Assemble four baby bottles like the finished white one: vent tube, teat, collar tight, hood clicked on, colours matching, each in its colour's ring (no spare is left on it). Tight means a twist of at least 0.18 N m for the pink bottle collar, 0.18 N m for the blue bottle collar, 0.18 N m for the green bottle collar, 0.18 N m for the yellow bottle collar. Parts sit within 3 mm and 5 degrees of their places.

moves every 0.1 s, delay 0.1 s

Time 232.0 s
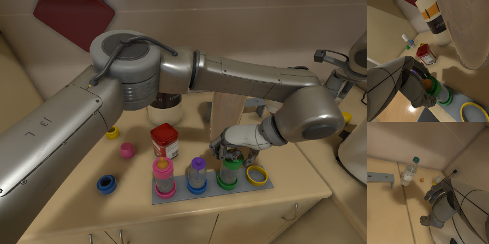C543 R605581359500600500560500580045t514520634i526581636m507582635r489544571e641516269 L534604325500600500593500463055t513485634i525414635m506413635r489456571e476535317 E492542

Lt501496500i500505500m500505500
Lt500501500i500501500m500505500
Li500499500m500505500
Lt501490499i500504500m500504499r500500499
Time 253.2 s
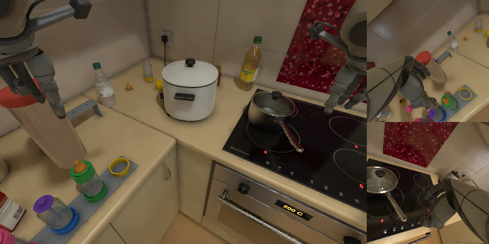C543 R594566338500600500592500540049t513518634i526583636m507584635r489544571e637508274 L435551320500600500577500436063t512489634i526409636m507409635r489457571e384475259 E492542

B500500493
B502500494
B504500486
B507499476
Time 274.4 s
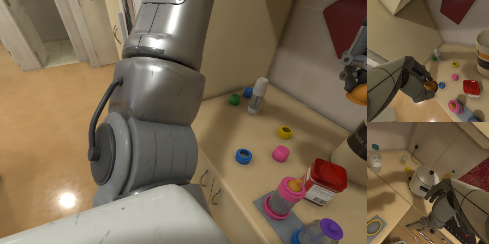C542 R586551208500600500558500419049t513518634i526583636m507584635r489544571e585473152 L570536308500600500510500400024t515470635i526430636m507430636r489456569e509471341 E570542

B500500546
B500500542
B500501536
B500501531
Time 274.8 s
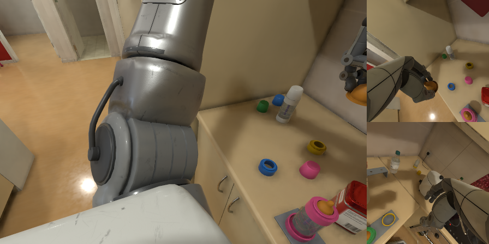C542 R586551208500600500558500419049t513518634i526583636m507584635r489544571e584473151 L570536308500600500510500400024t515470635i526430636m507430636r489456569e510471341 E570542

B499500526
B499500521
B500500515
B500500509
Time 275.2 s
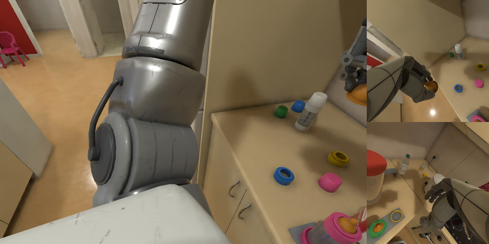C542 R586551208500600500558500419049t513518634i526583636m507584635r489544571e583473150 L570536308500600500510500400024t515470635i526430636m507430636r489456569e511471340 E570542

hold
hold
hold
E499500
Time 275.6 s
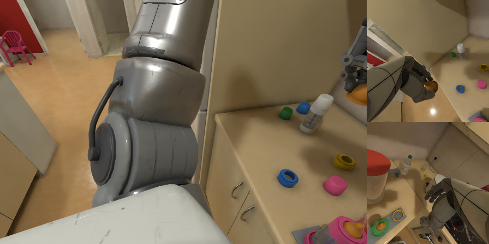C542 R586551208500600500558500419049t513518634i526583636m507584635r489544571e583473150 L570536308500600500510500400024t515470635i526430636m507430636r489456569e511471340 E570542

E487500
E464500
E433500
E402500
E376500
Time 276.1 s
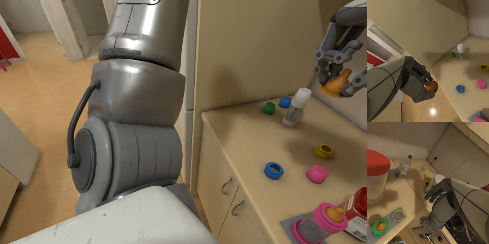C542 R588551224500600500572500430049t513518634i526583636m507584635r489544571e596473166 L554536320500600500528500404024t515470635i526430636m507430636r489456569e491471341 E560542

E357500
E346500
E344500
E353500
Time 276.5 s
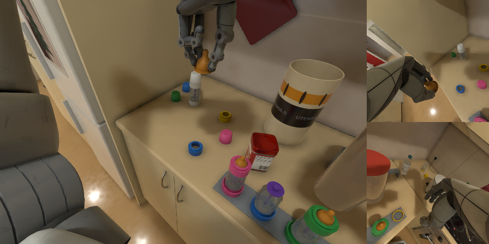C543 R574551276500600500599500485049t513518634i526583636m507584635r489544571e614473234 L491536335500600500579500438024t515470635i526430636m507430636r489456569e427471314 E524542

E371500
E396500
E428500
hold
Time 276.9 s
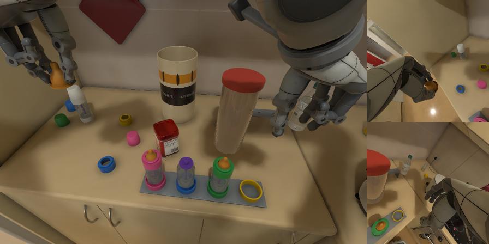C543 R538551309500600500592500539049t513518634i526583636m507584635r489544571e594473293 L436536314500600500599500488024t515470635i526430636m507430636r489456569e393471264 E492542

hold
hold
hold
hold
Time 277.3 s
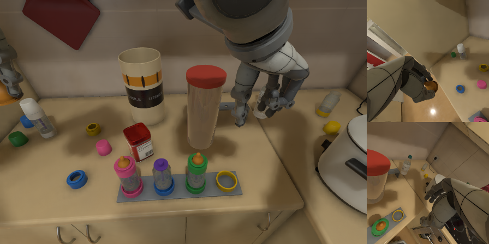C543 R531551312500600500588500548049t513518634i526583636m507584635r489544571e588473302 L429536308500600500600500498024t515470635i526430636m507430636r489456569e390471254 E487542

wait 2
L503502502500506500500
L506507505500513500500
L511517508500518500500
L517528510500522500500
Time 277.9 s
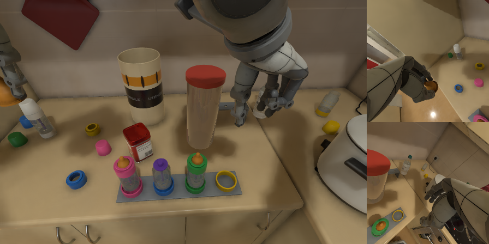C543 R531551312500600500588500548049t513518634i526583636m507584635r489544571e588473302 L430539310500600499599500485024t515470635i526430636m507430636r489456569e389473256 E487542

L524535509501526500500e504506518
L529538507501528499500e506506520
L533538505500528499500e509507523
L535537503500527499500e512508526
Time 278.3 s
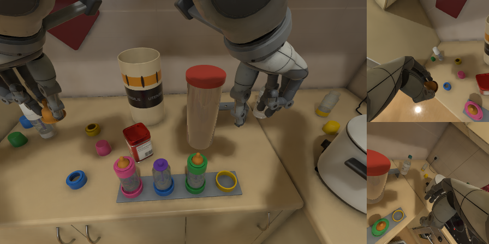C543 R531551312500600500588500548049t513518634i526583636m507584635r489544571e588473302 L441555314499600500585500448024t515470635i526430636m507430636r489456570e393475265 E487542

L537536502501527499500e515508528
L539535502501527499500e517509530
L540533502501526499500e520511531
L541531502500525498500e522512530
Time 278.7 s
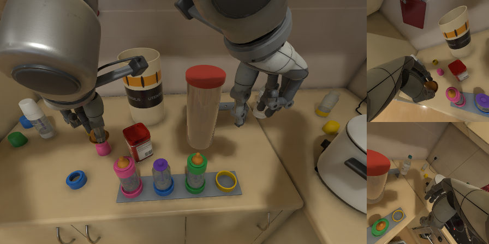C543 R531551312500600500588500548049t513518634i526583636m507584635r489544571e588473302 L458571316499600500557501418024t515470635i526430636m507430636r489456570e402479278 E487542

L542531503500525498500
L541530504501524499500
L536527505501522499500
L530523506500518499500
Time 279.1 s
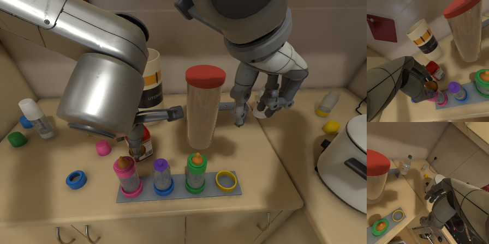C543 R531551312500600500588500548049t513518634i526583636m507584635r489544571e587473301 L475585318499600500524500403024t515470635i526430636m507430636r489456570e413485291 E487542

L520519505500513499500
L512514503501509498500
L505509501501505498500e503506505
L501506499e502503503
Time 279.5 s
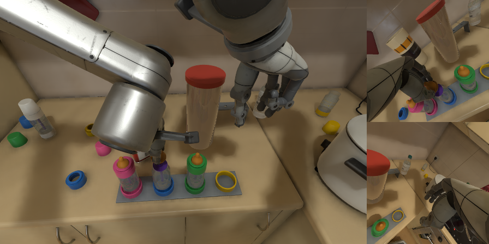C543 R531551312500600500588500548049t513518634i526583636m507584635r489544571e587473301 L484593320500600500506500400024t515470635i526430636m507430636r489456570e416490296 E487542

hold
hold
hold
hold
hold
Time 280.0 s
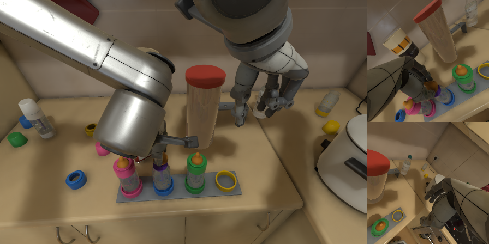C543 R531551312500600500588500548049t513518634i526583636m507584635r489544571e587473301 L484594320500600500506500400024t515470635i526430636m507430636r489456570e417490297 E487542

L498500499
hold
hold
hold
L498504499
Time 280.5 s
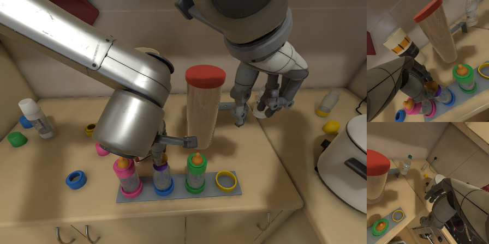C543 R531551312500600500588500548049t513518634i526583636m507584635r489544571e587473301 L483594321500600500506500400024t515470635i526430636m507430636r489456570e416490297 E487542

L497508499500500501500
L498510499
L499510499
L499508498
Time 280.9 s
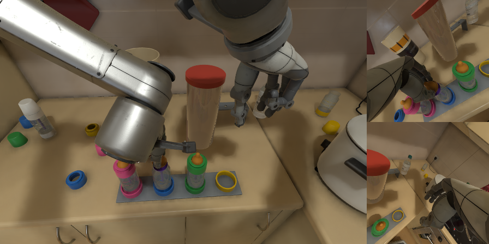C543 R531551312500600500588500548049t513518634i526583636m507584635r489544571e587473301 L483598321500600500506500400024t515470635i526430636m507430636r489456570e417493299 E487542

L499506498
hold
L500500499
hold
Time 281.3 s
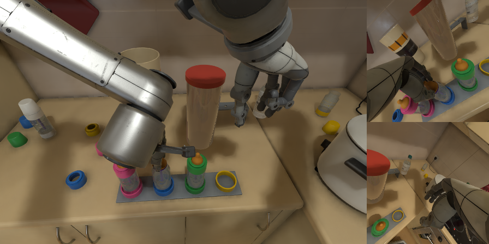C543 R531551312500600500588500548049t513518634i526583636m507584635r489544571e587473301 L483600321499600500506500400024t515470635i526430636m507430636r489456570e418494300 E487542

hold
R505500504t500498500i500501500m500501500 Lt500499500
R512501510t499495500i500505500m500505500 L499498499i500501500
R521504517500501500500t499495500 L500497499t500501500i500499500m500499500
R528507523
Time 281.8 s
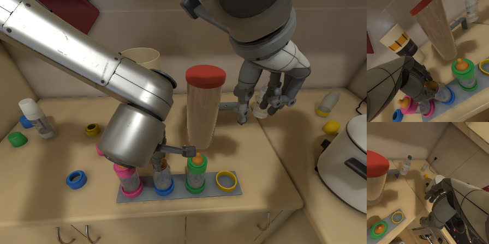C543 R534552315499600500588500548054t513515634i526586636m507587635r489544571e594477302 L483599321500600500506500400025t515471635i526430636m507430636r489456570e418494300 E487542

R533510527e533521498 L500497499t500501500i500498500m500498500
R537512530e535523495 L500495499t500501500
R539512530501501499500e535525493 L500489498t500503500i500497500m500497500
R539513530e532525492 L499483498t499506500i500493500m500494500r500500501
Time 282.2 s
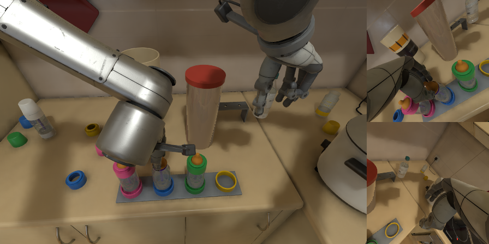C543 R549557328499600499588501547059t512513634i526588636m507589635r489544571e610488299 L483598321499600500506500400028t515472635i526428636m507428636r489456570e417492298 E487542

R539512530e530524491 L498477498t499508499i500491499m500491499
R539512529501501499500e527523491 L497472498500499500500i500492499r500500501
R539512529e525521489 L489471499500494500500m500496500r500500501
R540512529e521520489 L479471499500490500500
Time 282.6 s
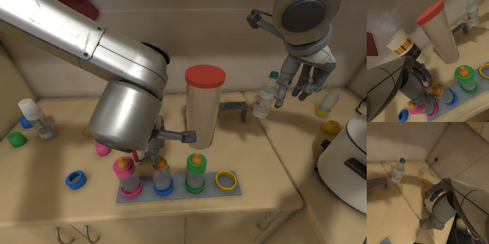C543 R567563342499600499589501545059t512513634i526588636m507589635r489544571e622498295 L482587320499600500507500400044t514480634i526419635m507419635r489456571e412486291 E487542

R540511530502501499500e518519490 L467472498500487500500
R539511529e516517491 L457475497500485500500
R539511529e512514493 L451479496500484500500
R540511530501501500500 L449483495499485500500
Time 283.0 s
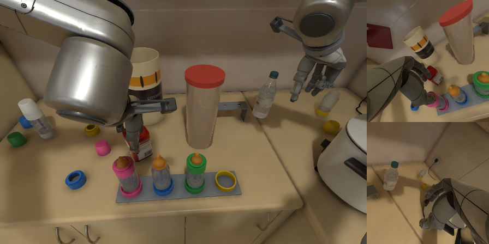C543 R585568356499600499589501545059t512513634i526588636m507589635r489544571e629505290 L466576320500600501528500404046t514480634i526418635m507419635r489456571e397481278 E487542

R541511530 L448486495499485501500i500501500
R541511529 L447488495500485501500e467504468
R541511529502501499500 L447490495500485501500e469505467
R542511529 L447492494500485501500e470509468
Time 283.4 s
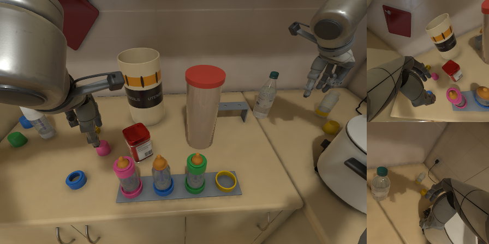C543 R603574369499600499590502544059t512513634i526588636m507589635r489544571e632510289 L444570318501600500549500413046t513480634i526419635m507419635r489456571e381483263 E487542

R541510529 L446493494500485501500e471512469
R540510529 L446494494500485501500e473514469
R540510529501501499500 L446496493500485501500e475515470
R541510529e494507516 L446496493500484501500e478516471
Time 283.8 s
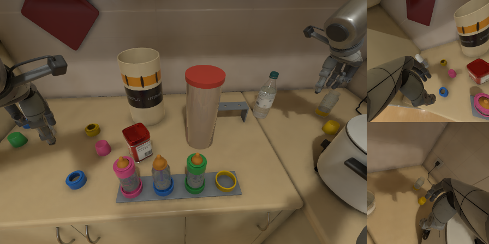C543 R622579383499600499590501543059t512513634i526588636m507589635r489544571e631512293 L421567316501600500567500426046t513481634i526419635m507419635r489456571e368489248 E487542

R541510530502501499500 L446497494499484501500e481516473
R541512530 L446498494499485501500e483517474
R540511530502501499500 L446498494500485501500e485516476
R540511529 L445498493500484501500
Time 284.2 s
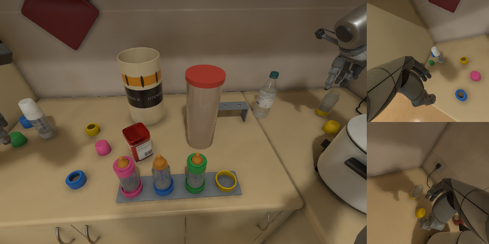C543 R640585396499600498591501541059t512513634i526588636m507589635r489544571e627515302 L398566314501600500582499443046t513481634i526419635m507419635r489456571e360497235 E487542

R539512529 L445499493500483501500
R538513528502501499500 L446499494500483502500
R533513525 L447499495500483502500
R527514521502501499500 L448500495500482501500
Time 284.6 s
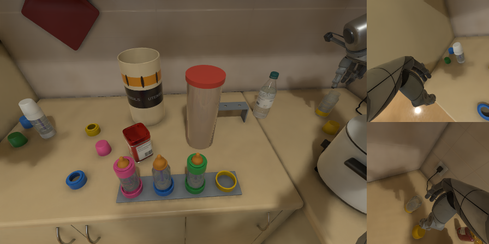C543 R657591409499600498592501540059t512513634i526588636m507589635r489544571e621525315 L375565312501600500594499465046t513481634i526419635m507419635r489456571e355504226 E487542

R518513514 L453500495500483501500e498504497
R509511508 L460500496500485501500e500500501
R503508503 L471500497500488501500
R501505500 L480501497500491501500
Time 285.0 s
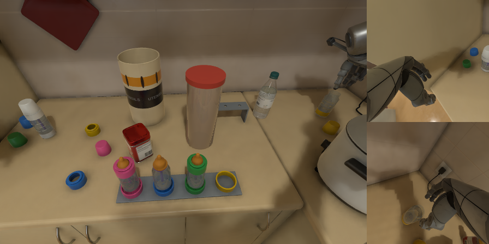C543 R665597414500600499592501539059t512513634i526588636m507589635r489544571e618533320 L356565310501600500599499488046t513481634i526419635m507419635r489456571e354506224 E487542

R499502499501500500500 L488502498500494501500
R499500499 L493502499500496501500
hold
L499501499500499501500
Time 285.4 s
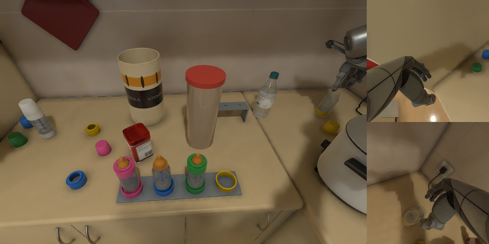C543 R665598414500600500592500539059t512513634i526588636m507589635r489544571e618534320 L352566310501600500600499496046t513481634i526419635m507419635r489456571e354507225 E487542

hold
hold
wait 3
R498498498
R497498498
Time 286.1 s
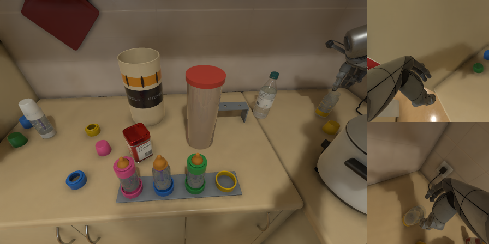C543 R665598415500600500592500539059t512513634i526588636m507589635r489544571e618534320 L352566310500600500600500497046t513481634i526419635m507419635r489456571e354506225 E487542

L499499498
R499498499
hold
R499500498
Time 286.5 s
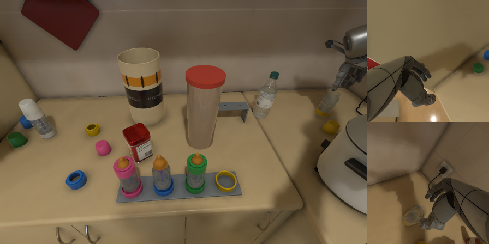C543 R664598415500600500592500539059t512513634i526588636m507589635r489544571e618533320 L352566310500600500600500497046t513481634i526419635m507419635r489456571e354506225 E487542

R499507498
R499514498
R499518498
R499519498t500503500i500498500m500499500
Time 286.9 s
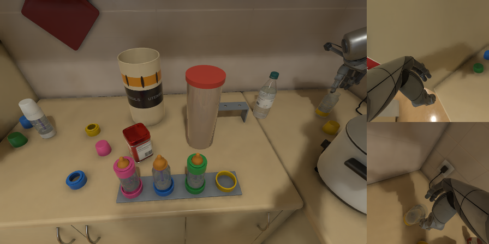C543 R664602415500600500592500539059t512513634i526588636m507589635r489544571e618536321 L352566310500600500600500497046t513481634i526419635m507419635r489456571e354506225 E487542

R499514498t501506500i500495500m500495500
R500508498
R500503498t501505500i500495500m500495500
Rt501504500i500494500m500495500
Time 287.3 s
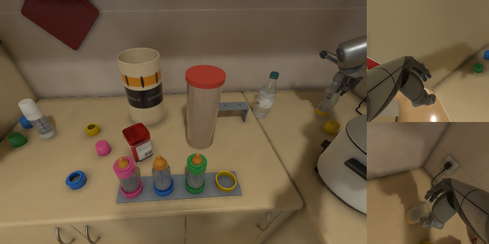C543 R664608414500600500592500539049t513518634i526584636m507584635r489544571e618538321 L352566310500600500600500497046t513481634i526419635m507419635r489456571e354506225 E487542

R499498498i500494500m500495500
Rt501503500i500494500m500495500
Rt501503500i500494500m500495500
Rt501504500i500494500m500496500
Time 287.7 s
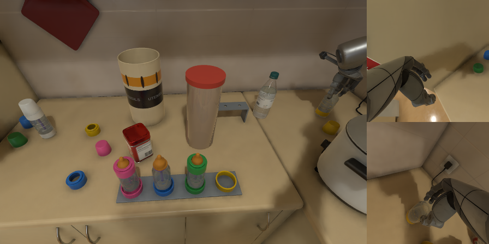C543 R664608414500600500592500539039t514522634i526577636m507578635r489544571e618538321 L352566310500600500600500497046t513481634i526419635m507419635r489456571e354506225 E487542

Rt500499500i499499500m500495500
Rt500501500i499498499m501500500
Rt501509499i499494499m500498499r500500499
Rt502517497i499491498m500495498r500500497
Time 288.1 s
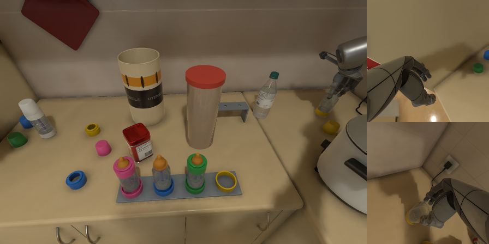C543 R664608414500600500592500539037t514522634i526575636m507576635r489544571e618538321 L352566310500600500600500497046t513481634i526419635m507419635r489456571e354506225 E487542

Rt502522495i499489497m499491497
Rt502521495r500500497
R499497498t502521495i498487497m500491497r500500497
R499490498t501521495r500500497
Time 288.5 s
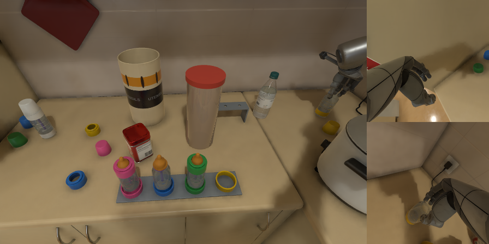C543 R664608414500600500592500539034t514524634i526574635m506575635r489544567e618538321 L352566310500600500600500497046t513481634i526419635m507419635r489456571e354506225 E487542

R497482497500501500500t501521495r500500497
R488477491500502500500t501521495r500501497
R478475484500502500500t501521495r500501497
R468477477500503500500t501521495r500501497
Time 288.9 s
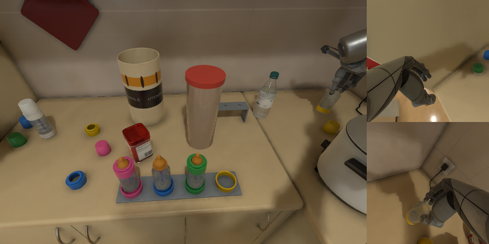C543 R659600411500600501593500537034t514524634i526574636m507575635r489545563e620529316 L352566310500600500600500497046t513481634i526419635m507419635r489456571e354506225 E487542

R461480472499504500500t501521495
R457484469499504500500t501521495r500501498
R455487468499503501500t501521495e506479482
R455489468499503501500t501521495r500502499
